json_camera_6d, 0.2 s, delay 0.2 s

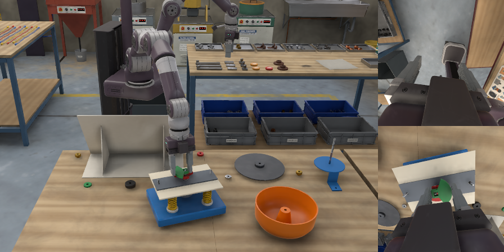R -27 154 1367, 4 95 30, -95 13 -28, 50. L 217 -396 2097, -2 89 45, -22 43 -87, 94. Base. Camera 914, 2 -89 -45
{"right": {"position": [-0.027, 0.154, 1.367], "rotation": [0.306, 0.272, -0.912, -0.951, 0.131, -0.280], "gripper": 0.050}, "left": {"position": [0.217, -0.396, 2.097], "rotation": [0.976, 0.113, -0.187, -0.218, 0.435, -0.874], "gripper": 0.094}, "base": [0.000, 0.000, 0.000]}

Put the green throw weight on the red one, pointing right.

{"right": {"position": [-0.026, 0.156, 1.367], "rotation": [0.315, 0.272, -0.909, -0.948, 0.135, -0.288], "gripper": 0.040}, "left": {"position": [0.217, -0.395, 2.097], "rotation": [0.976, 0.113, -0.187, -0.218, 0.435, -0.874], "gripper": 0.094}, "base": [0.000, 0.000, 0.000]}
